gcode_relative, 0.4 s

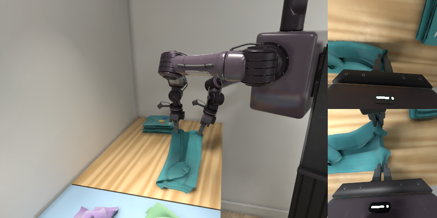R 423 -19 97, 32 14 -94, 46 -89 2, 6. L 537 43 95, 1 -2 -100, 47 -88 2, 7. Base. Camera -158 867 610, 65 -68 -34, -73 -68 -3

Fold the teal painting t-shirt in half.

T1 G91 G1 X-9.1 Y20.5 Z23.2 A-2.3 B-1.0 C0.1 S6.9
T2 G91 G1 X-8.7 Y21.0 Z22.7 A-2.5 B-0.9 C0.0 S6.8
